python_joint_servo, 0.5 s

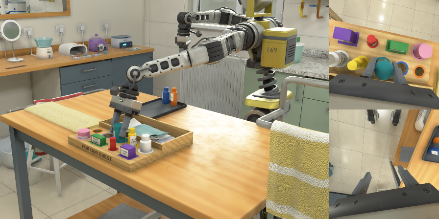R joints 100 10 -92 86 -80 90 -121, 429 25 183, 0 1 -100, -31 95 1, 75. L joints 95 102 -112 57 83 -57 -139, 202 812 66, 7 39 -92, 99 -17 0, 41. Torso joints 434. Base. Camera -644 1752 553, 54 -78 -31, -82 -57 1
right.servo_j([1.741, 0.167, -1.607, 1.505, -1.401, 1.569, -2.118])
right.gripper.move(0.075)
left.servo_j([1.663, 1.781, -1.948, 0.995, 1.445, -0.996, -2.433])
left.gripper.move(0.041)
torso.move(0.434)
base.move(0.000, 0.000, 0.000)

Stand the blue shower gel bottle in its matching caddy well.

right.servo_j([1.741, 0.168, -1.607, 1.506, -1.401, 1.569, -2.117])
left.servo_j([1.660, 1.795, -1.918, 1.017, 1.422, -1.018, -2.427])
left.gripper.move(0.051)
